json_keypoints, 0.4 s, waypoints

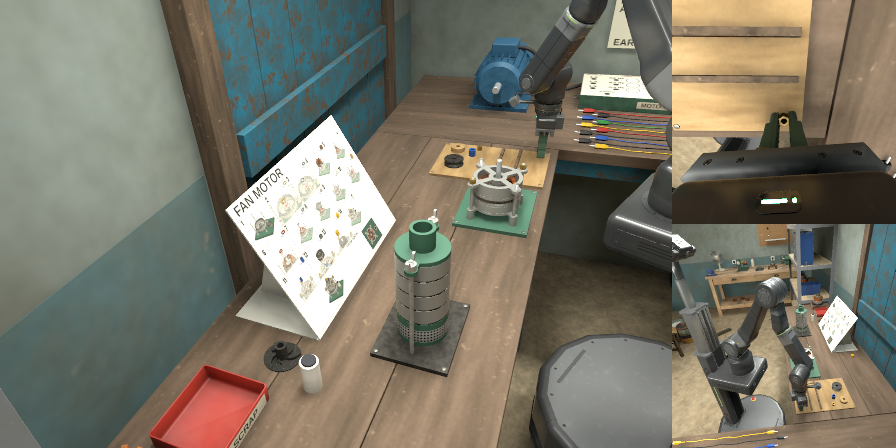R 462 -144 21, 0 0 -100, 46 -89 0, 13. Base. Camera -145 1156 726, 63 -54 -56, -69 -72 -9
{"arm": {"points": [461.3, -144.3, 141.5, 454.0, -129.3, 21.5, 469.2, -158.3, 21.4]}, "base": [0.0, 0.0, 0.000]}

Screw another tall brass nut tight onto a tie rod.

{"arm": {"points": [461.4, -126.5, 170.9, 456.4, -118.2, 50.8, 467.2, -135.1, 50.9]}, "base": [0.3, -0.5, 0.000]}
